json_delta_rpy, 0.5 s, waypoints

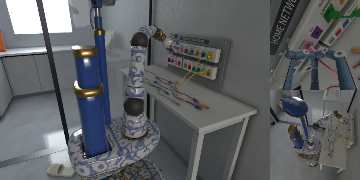R 558 315 225, 80 -9 -59, -59 -8 -80, 1, tips 0 -6 130, 10 4 132, -9 4 132. Base. Camera -255 -726 443, 37 84 -39, 91 -41 -1

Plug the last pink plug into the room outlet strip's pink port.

{"arm": {"position": {"x": 5.6, "y": -0.7, "z": -0.1}, "rotation": {"roll": 0.0, "pitch": -0.1, "yaw": 0.0}, "grip": 0.00, "thumb": {"thumb_x": 0.0, "thumb_y": 4.2, "thumb_z": -3.0}, "index": {"index_x": -11.0, "index_y": -5.1, "index_z": -8.2}, "middle": {"middle_x": 10.9, "middle_y": -5.2, "middle_z": -8.2}}}
